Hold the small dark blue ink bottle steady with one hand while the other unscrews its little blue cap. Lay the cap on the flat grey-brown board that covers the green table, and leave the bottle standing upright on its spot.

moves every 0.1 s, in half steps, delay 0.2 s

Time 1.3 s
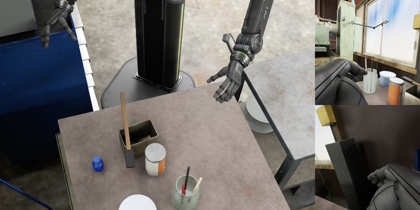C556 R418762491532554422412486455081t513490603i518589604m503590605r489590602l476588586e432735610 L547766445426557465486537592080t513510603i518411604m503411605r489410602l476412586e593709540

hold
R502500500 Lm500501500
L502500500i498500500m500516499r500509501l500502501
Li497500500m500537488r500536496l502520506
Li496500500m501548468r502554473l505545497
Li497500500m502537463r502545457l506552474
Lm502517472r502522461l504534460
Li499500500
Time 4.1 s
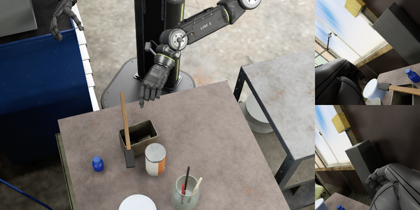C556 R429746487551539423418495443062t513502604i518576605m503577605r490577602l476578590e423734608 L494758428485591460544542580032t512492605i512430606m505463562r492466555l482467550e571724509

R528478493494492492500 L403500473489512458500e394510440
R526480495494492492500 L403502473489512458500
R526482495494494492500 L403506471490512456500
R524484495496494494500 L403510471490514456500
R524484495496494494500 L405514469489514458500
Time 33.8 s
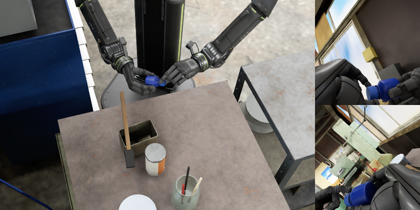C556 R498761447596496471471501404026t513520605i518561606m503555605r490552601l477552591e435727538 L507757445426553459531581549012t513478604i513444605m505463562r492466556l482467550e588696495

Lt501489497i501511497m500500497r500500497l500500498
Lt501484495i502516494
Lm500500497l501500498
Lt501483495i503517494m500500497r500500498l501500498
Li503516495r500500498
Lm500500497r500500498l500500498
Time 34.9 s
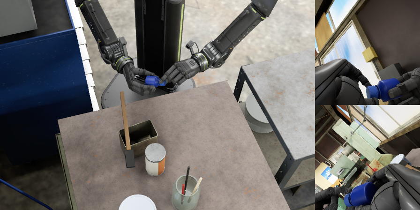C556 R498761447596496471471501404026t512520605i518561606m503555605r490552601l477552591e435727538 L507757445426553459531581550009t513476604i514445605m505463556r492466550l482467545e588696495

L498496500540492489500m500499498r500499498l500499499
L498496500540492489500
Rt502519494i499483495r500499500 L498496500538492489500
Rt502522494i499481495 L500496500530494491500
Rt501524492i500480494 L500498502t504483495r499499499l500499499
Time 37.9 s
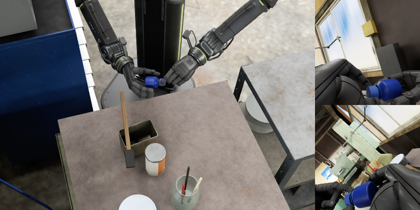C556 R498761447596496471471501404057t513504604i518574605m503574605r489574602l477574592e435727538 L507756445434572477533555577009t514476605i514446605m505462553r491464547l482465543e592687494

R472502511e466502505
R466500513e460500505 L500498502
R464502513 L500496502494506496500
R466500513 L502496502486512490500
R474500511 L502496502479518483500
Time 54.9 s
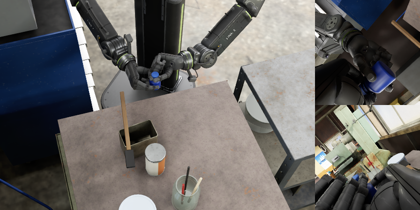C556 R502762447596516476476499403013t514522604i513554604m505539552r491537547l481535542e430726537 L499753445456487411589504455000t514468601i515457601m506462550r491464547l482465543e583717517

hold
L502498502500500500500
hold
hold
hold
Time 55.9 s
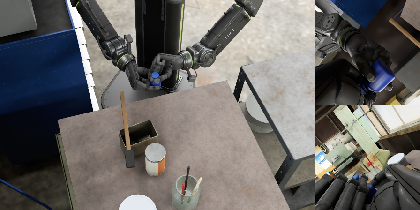C556 R502762447596516476476499403013t514522604i513554604m505539552r491537547l481535542e430726537 L499753444458486410590504457000t515468601i515457601m506462549r491464547l482465543e583717517

hold
Rt503542477i507462477m500499501 Lt502478489i504519489m500500502
Rt502535484i506468484 Lt500498499i500502499m500500501
Rt501531487i505472487 Lt500501500i500499500
Rt500528489i504474489 Lt500501500i500499500
R498500502t500527490i504477490 Lt500501500i501500500
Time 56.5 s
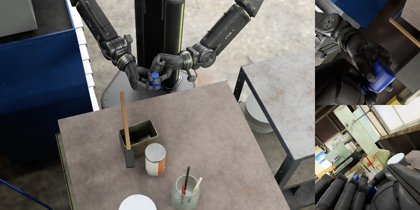C556 R502762447596516476476499403013t514521604i513554604m505539552r491537547l481535542e430726537 L499753444457486411590504456000t515470602i514455602m506462549r491464547l482465543e583717517

Rt500525491i504478491 Lt500501500i500499500
Rt500524492i504479492 Lt499511501i499489502m500502503r500500501l500501501
Rt501523493i504480493 Lt498514502i499483503m500501506r500502505l501502504
Rt500523493 Lt498511502i498483502m500501511r500501504l500501503
Rt500522493i502481493 Li499493501r500501506l501501505
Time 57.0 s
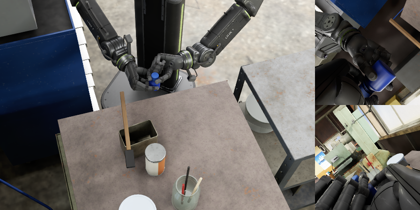C556 R501762446596516475475499403014t513521604i513554605m505539551r491537547l481535542e430726537 L499753444458486410590504457004t515473602i514450603m506462551r491464547l482465543e583717518

Li499500500m499500507
Rt498520494i500480493 Lt499500500m499499507r500501504l501501503
Lm499498508r500500502l500501502
Ll500500501
Lm500498505r500500501l500500501
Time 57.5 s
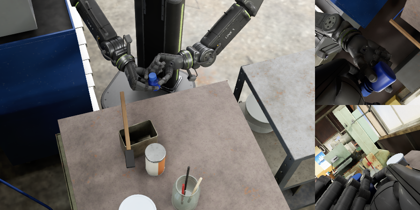C556 R501762446596516475475500403013t515522604i516555605m505539552r491537547l481535542e430726537 L499753444458486410590504457021t513484604i513437605m505464561r491466554l482467549e583717518

Lm500499504
hold
hold
L500500506502506500500
L504504512504514498500m500499502
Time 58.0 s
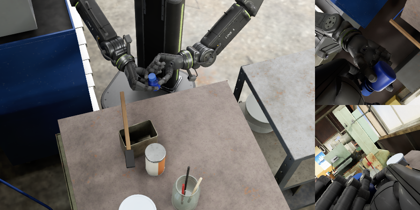C556 R501762446596516475475500403013t515522604i514556605m505539552r491537547l481535542e430726537 L499753444458486410590504457021t513484604i513437605m505464566r491466556l482467550e583717518

L506504512502524498500m500499501
R504498502 L506502510500532498500
L506500506500538498500m500500499
L506500504500542498500m500500498
L506500504500544500500m500501497
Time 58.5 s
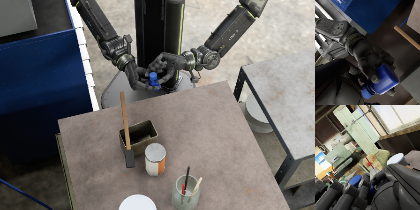C556 R501762447596516475475500403013t512521604i514555605m505539552r491537547l481535542e430726537 L499753446445488417583504444021t513484604i513437605m505463567r491466556l482467550e585714513

L506500506498544500500
L506500506498544498500m500500498
Rt502521493i501482493 L506500504498542498500m500500498
L506500504500536498500
L504500504500530498500
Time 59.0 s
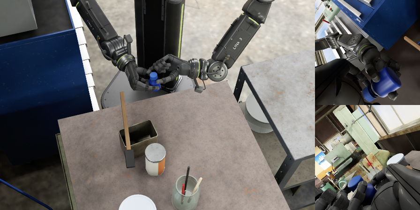C556 R501762446596516475475499403013t512521604i514555605m505539552r491537547l481535542e430726537 L499754448422488438562503421021t513484604i513438605m505463564r491466556l482467550e583710502

L502500504500520498500
hold
hold
L500498502
hold
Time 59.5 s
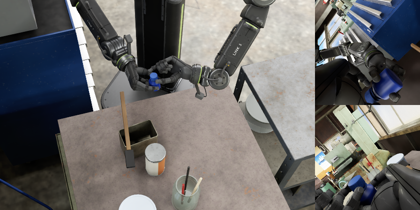C556 R501762446596516475475499403013t512521604i513555605m505539551r491537547l481535542e430726537 L500754449413489453547502412020t513484604i513438605m505464563r491466556l482467550e580709497

hold
hold
hold
L500498500
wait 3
R500496502500490502500 L498498502500506500500
R500496504502480504500 L496496500498512498500
R498494502504470506500 L494494498498516496500
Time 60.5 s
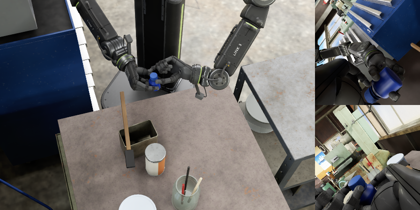C556 R501762446596516476475500403013t512521604i513555605m505539551r491537547l481535542e430726537 L500754448413489453547502412020t513484604i513438605m505464563r491466556l482467550e579709496

R494496502506464508500 L494494496498518494500
R494494502506464508500 L494492496500518496500
R494494502504466510500 L496494498500518496500
R496494504504470508500e511460462 L496494500500516496500
R498494504504476508500 L496494500500512496500
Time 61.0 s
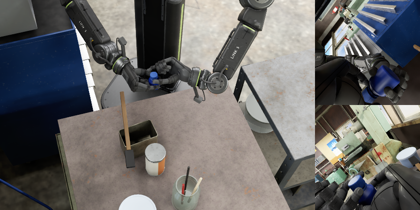C556 R501761447598520498497502400013t513521604i513555605m505539551r491537547l481535542e426716526 L498753448407491464537501407020t513484604i513438605m505464563r491466556l482467550e577709493

R500496504502484504500 L498496500500508498500
hold
L500498502
hold
hold
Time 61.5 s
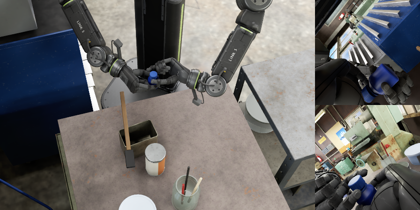C556 R500761448596524511511503401013t513521604i513555605m505539551r491537547l481535542e427710521 L498752447405492470530500405020t513484604i513438605m505464563r491466556l482467550e574709490

Rt503533486i506471486m500499502r500499501l501500501 L498500500498498498500t500499500i500501500
Rt506546472i509459471 L496500498498496498500t501489498i501510498m500500498r500500499l500500499
Rt507546471i510459470 L496500498t500498500i500502500m500500499r501500500l501500500
Rt507548469i510458469r500500499 Lt500496500i500504500
L498498502t499499501i499501501m500500501
Rt504546470 Li500503500
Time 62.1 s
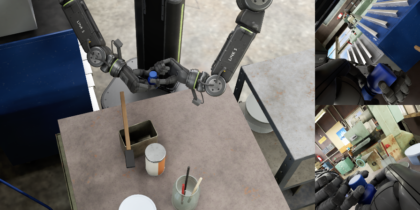C556 R501761448596524511511503401012t515522604i513554604m505539551r492536548l482535543e428710521 L497752447405493469531499405013t513479604i513442605m505464562r492466555l482467550e575709490

Lt500497500i500504500r499500500
Lt500495500i500505500
Lt500501500
Lt500501500i500504500
Li501505500
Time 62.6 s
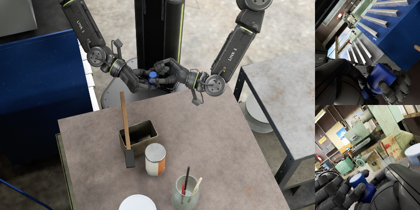C556 R501761448596524511511503401012t516523604i513554605m505539551r492536547l482535543e428710521 L497752447405493469531499405009t513477605i513447605m505464562r492466556l483467550e575709490

Li501505500
Li501505500
Lt501488497i502510496
Lt503469488i505527485m500500498r500500498l500500498
Lt506455473i509538469m500500497
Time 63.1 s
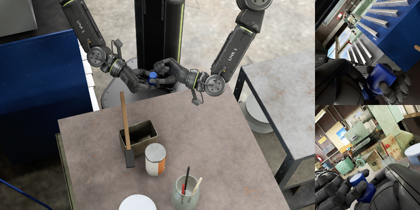C556 R501761448596524511511503401011t516523604i513555605m505539551r492536547l482535543e428710521 L497752447405493469531499405008t513479605i514452606m505464562r491466556l483467550e575709490

Lt507455470i510539466r500500497
Rt502546470i509456468l500500499 Li509536468m500500498l501500498
Li509534471m500500498r500500498
Lm500500498r500500498l501500498
Lt505460472m500500499r500500498l500500498
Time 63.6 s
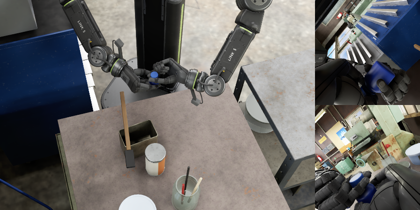C556 R501761448596524511511503401012t515523604i513555605m505539551r492536547l482535543e428710521 L496752447405493469532499405000t515471603i515458602m505461557r492466553l483467548e574709490

hold
Lt505461473m500501499r500500498l500500498
hold
R496500502500512500500 L506500504502482500500
R498498504500534500500e466548547 L504500504502450500500m500502500r500499498l500499499
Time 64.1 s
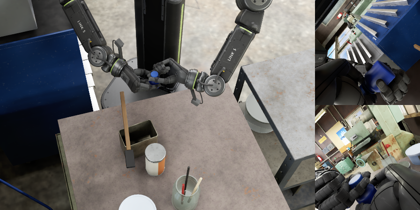C556 R501761448596524511511503401012t513522604i514555605m505539551r492536547l482535542e428710521 L496752447405493469531499405000t514470602i515458602m505459554r492467550l482467545e574709490

R500496506500558498500 L504498506500416500500
R502490506498578498500 L502496506500392500500m500502500
R494494506500576500500 L506498508500398498500i508532473r500499499l500499499
R484500501502554502500 L508504508502430496500t506462473i507529476
R484506497502530502500 Li507528477r500499499
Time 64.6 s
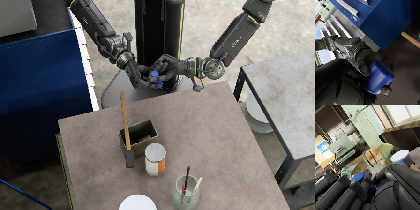C556 R503760448595523480479503402012t514522604i514555605m505539552r492536547l482535542e425723534 L497751445430491429572500430000t514469602i515462600m505461551r492466548l482466544e584708501

Li507529476r500499499
Lm500500503
Lr499499500
hold
hold
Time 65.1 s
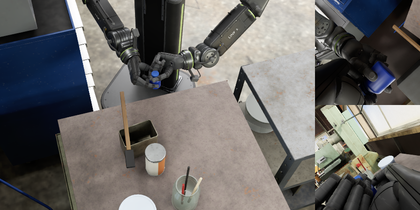C556 R502760447590525465463504407013t510521604i514554605m505539552r492536547l482535542e435732547 L497752444447492416585499447000t514469602i515461601m505462549r492464547l482465543e586712512

R492500502
Rt509548469i508457469m500499501
L506502502
hold
hold
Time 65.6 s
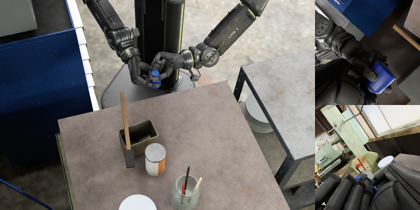C556 R502760447590525465463503407013t511521604i514554605m505539552r492536547l482535542e436732547 L497752445447492416585499447000t514469602i515461601m505462549r491464547l482465543e586712512

hold
Lt506461472i507529477
Re508506508
R492502500498504494500 L506502504506496496500
R492502500493504484500 L506500504510492492500
R492500500489504476500 L506500504516484491500
R490500500487504472500e491488478 L506500504518476489500
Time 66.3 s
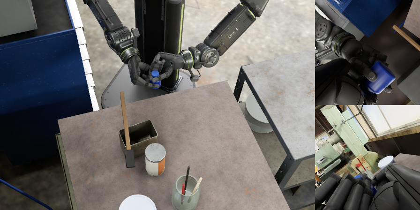C556 R502760447590524465463504407013t511521604i514554605m505539552r492536547l482535542e436733548 L497752445447492416585499447000t515469602i515461601m505462549r491464547l482465543e586712512

R488502500489504476500e491488480 L506502506516476491500
R488502500493504484500e494492486
Re498496494
hold
L508502504504496498500
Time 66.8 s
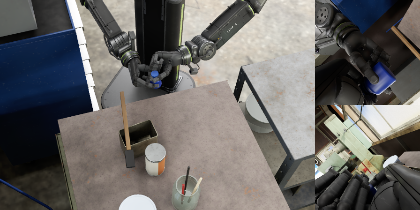C556 R502760447593507464463503407013t512521604i513554605m505539551r492536547l482535542e435731544 L498752444457503410590499457000t514469602i515460601m505462549r491464547l482465543e587713516

hold
hold
L506500506502488500500
L506500506502478500500
L506500506502470498500
